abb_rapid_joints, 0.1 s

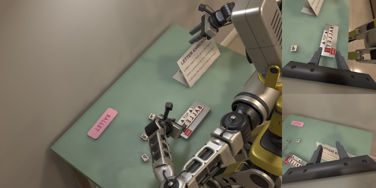R joints 73 62 -65 128 -115 65 36, 465 -153 223, 60 38 -71, 53 -85 0, 44. L joints 73 86 -92 129 -63 51 -65, 301 197 105, 0 -68 -73, -100 0 0, 44. Torso joints 389. Base. Camera -185 870 1445, 42 -42 -80, -79 -61 -9
T_ROB_R: MoveAbsJ [73.2,61.8,-64.6,128.2,-114.7,65.1,35.6], vmax, fine, tool0;
T_ROB_R: g_MoveTo 44.1;
T_ROB_L: MoveAbsJ [73.4,86.3,-92.1,128.6,-63.3,50.8,-65.0], vmax, fine, tool0;
T_ROB_L: g_MoveTo 43.8;
Set_torso [388.9];
Set_base [0.0,0.0,0.0];

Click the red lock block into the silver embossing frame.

T_ROB_R: MoveAbsJ [73.2,61.8,-64.6,128.1,-114.7,65.1,35.5], vmax, fine, tool0;
T_ROB_L: MoveAbsJ [75.2,90.5,-89.3,126.9,-57.8,56.9,-69.3], vmax, fine, tool0;
